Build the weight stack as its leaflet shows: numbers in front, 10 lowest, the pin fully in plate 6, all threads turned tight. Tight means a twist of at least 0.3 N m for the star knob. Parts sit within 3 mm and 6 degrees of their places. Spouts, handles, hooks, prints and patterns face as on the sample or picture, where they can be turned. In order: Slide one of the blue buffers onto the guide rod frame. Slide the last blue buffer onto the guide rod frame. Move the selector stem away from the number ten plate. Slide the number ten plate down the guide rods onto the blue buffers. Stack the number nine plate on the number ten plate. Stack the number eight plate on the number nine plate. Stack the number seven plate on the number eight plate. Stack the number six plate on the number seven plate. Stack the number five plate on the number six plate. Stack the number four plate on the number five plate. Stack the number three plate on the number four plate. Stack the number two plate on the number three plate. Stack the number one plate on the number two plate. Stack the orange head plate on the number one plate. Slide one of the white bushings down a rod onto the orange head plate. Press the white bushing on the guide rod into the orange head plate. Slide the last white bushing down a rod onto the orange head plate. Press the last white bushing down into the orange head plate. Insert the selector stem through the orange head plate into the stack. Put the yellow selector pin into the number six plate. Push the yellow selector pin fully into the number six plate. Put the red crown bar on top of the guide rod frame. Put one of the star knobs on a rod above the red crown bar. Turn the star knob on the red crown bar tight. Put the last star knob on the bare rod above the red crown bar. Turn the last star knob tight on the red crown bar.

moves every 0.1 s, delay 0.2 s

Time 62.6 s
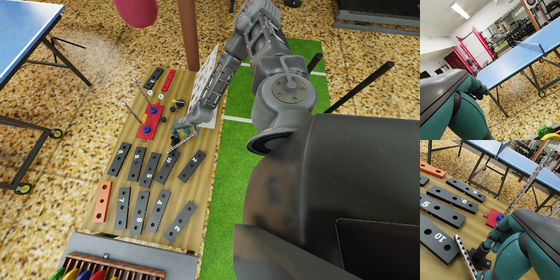C568 R464684334497599487403500523038t515521624i524573625m506574625r490540566e534572378 L408594161461592504592539491096t515512623i521394624m504394625r487393622e512582094 E415568

R498515506502520499500e480515496
R498515507503520498500e480516495
R499515506503520498500e478515494
R499514505502518498500
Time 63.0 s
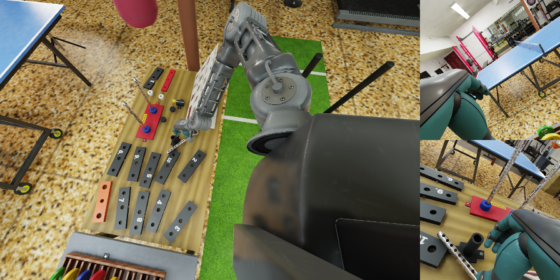C568 R463691337495600492415500553038t515521624i524573625m506574625r490540566e526577376 L408594161461592504592539491096t515512623i521394624m504394625r487393622e512582094 E415568

R499511505501514498500
R500508504501510498500
R500504502501505499500
hold
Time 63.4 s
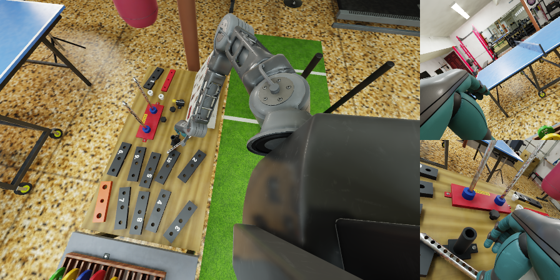C568 R463697339496600496430500571038t515521624i524573625m506574625r490540566e519583374 L408594161461592504592539491096t515512623i521394624m504394625r487393622e512582094 E415568

hold
R500500500500500500500
R500503499t500501500m500499500
R500513499t501509499i499496500m500496499r500500499
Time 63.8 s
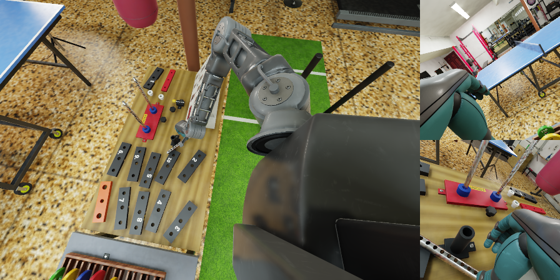C568 R463698340497600497435500576038t515521624i524573625m506574625r490540566e517584373 L408594161461592504592539491096t515512623i521394624m504394625r487393622e512582094 E415568

R500524499t500505500i500495500m500495500r501500500
R500529499i500498500m500498500r501500500
R500528499t500512497i500494498m500493498r500500498
R500524499t500505499i500497499m500497499r499500500
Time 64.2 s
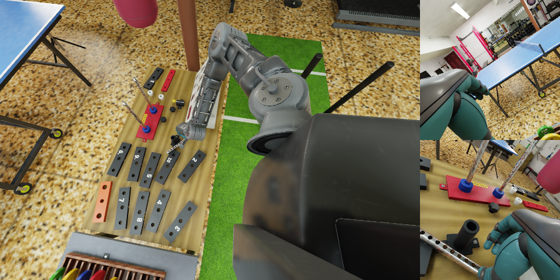C568 R463705340497600497435500576028t516526624i524569625m506570625r490540566e515587372 L408594161461592504592539491096t515512623i521394624m504394625r487393622e512582094 E415568

R500519500t501512497i499493499m500494498r499500498e490510493
R499511500t500492502i500502502m500503502r500500501
R499505500i500503501r500500501
Rt499489502
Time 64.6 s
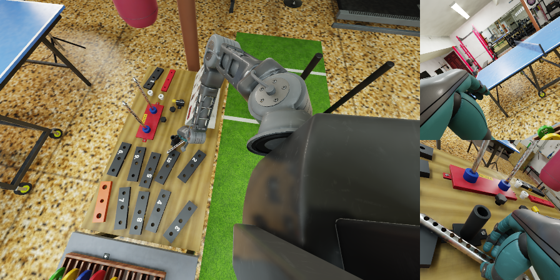C568 R463713340497600497435500576017t516534622i523565624m506565624r490540565e511593369 L408594161461592504592539491096t515512623i521394624m504394625r487393622e512582094 E415568

Rt499496501m500501500
Rt500502500i500499500m500498499
Rt500507500i500496500m500494500
hold
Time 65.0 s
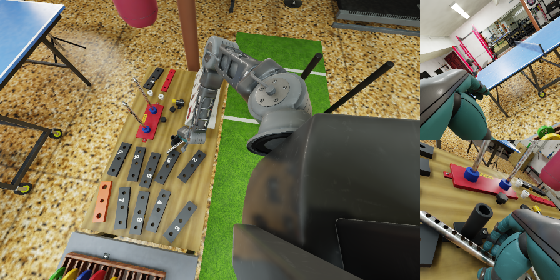C568 R463714340497600497435500576029t515525625i523568625m506568626r490540566e510594368 L408594161461592504592539491096t515512623i521394624m504394625r487393622e512582094 E415568

Rt500505500i500496500m500495500
Rt500505500i500495500m500500499
Rt500504500
hold
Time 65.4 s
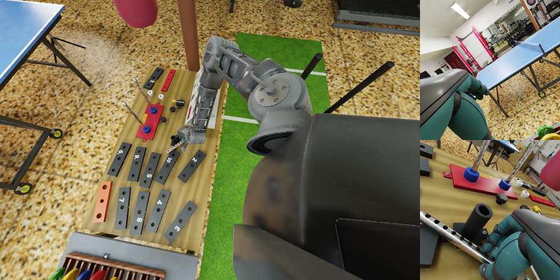C568 R463714340496600497435500576017t515532625i523564625m506563626r490540566e510594368 L408594161461592504592539491096t515512623i521394624m504394625r487393622e512582094 E415568

Rt501510496i499495498m500494498r500500499
Rt502520492i498490496m500488496r500500497
Rt503526488i498486494m500486494
Ri498486495m499487495r500500497
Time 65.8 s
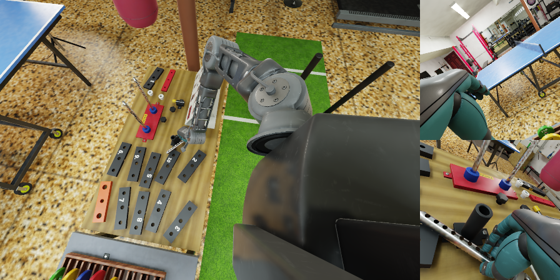C568 R463714340497600497435500576014t515534625i524562626m506563625r490540566e510594368 L408594161461592504592539491096t515512623i521394624m504394625r487393622e512582094 E415568

Rt502525489r500500497
hold
Rr500500497
hold
